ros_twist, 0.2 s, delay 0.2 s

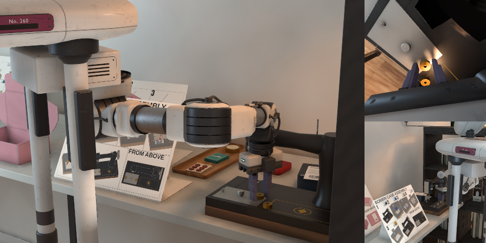R 612 -159 925, 1 0 -100, 100 -6 1, 32. Base. Camera -306 -1258 1505, 50 82 -26, 85 -52 0

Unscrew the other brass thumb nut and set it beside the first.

twist: {linear: {x: 0.000, y: 0.000, z: 0.000}, angular: {x: 0.02, y: -0.01, z: -2.08}}
gripper: {position: 0.032}
cmd_vel: {linear: {x: 0.000, y: 0.000}, angular: {z: 0.00}}
